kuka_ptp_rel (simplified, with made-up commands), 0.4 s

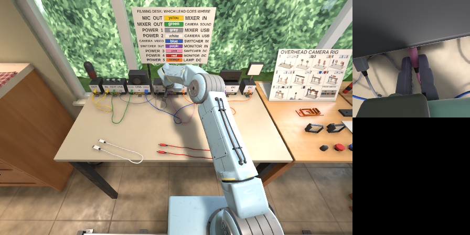R joints -11 64 22 56 -52 54 27, 771 230 849, 37 -1 -93, -1 -100 0, 11. Torso joints 484. Base. Head 0 49. Camera 18 185 1469, 66 0 -75, 0 -100 0

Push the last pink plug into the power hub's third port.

PTP_REL {A1 -0.31, A2 1.63, A3 0.15, A4 -3.75, A5 0.18, A6 2.04, A7 -2.41}
GRIP(0.3)
